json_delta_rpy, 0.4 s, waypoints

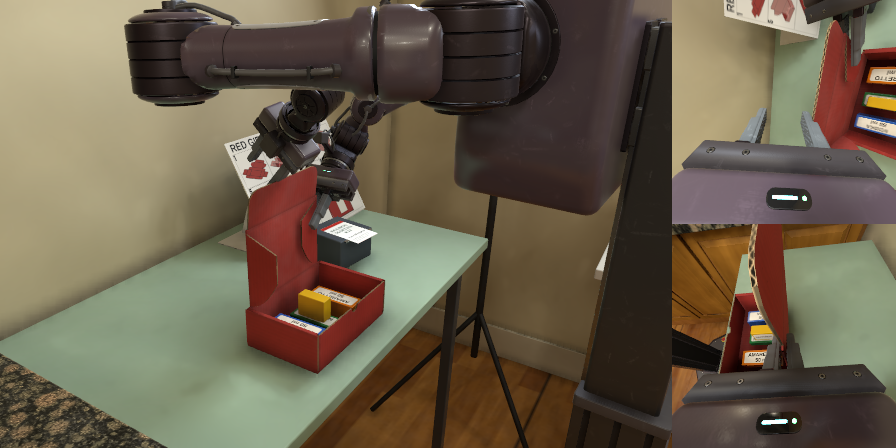R 511 -95 179, -9 76 -64, 100 10 -2, 7. L 535 8 310, 68 -13 -72, -73 -5 -68, 49. Base. Camera -161 763 632, 53 -75 -39, -81 -58 1

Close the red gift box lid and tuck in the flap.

{"right": {"position": {"x": 1.1, "y": 0.2, "z": 0.2}, "rotation": {"roll": 0.0, "pitch": 0.2, "yaw": -0.2}, "grip": 0.00}, "left": {"position": {"x": -29.7, "y": -1.2, "z": -12.5}, "rotation": {"roll": 0.0, "pitch": 0.2, "yaw": 0.0}, "grip": 0.46}, "base": {"forward": 0.0, "left": 0.1, "turn_left": 0.0}}
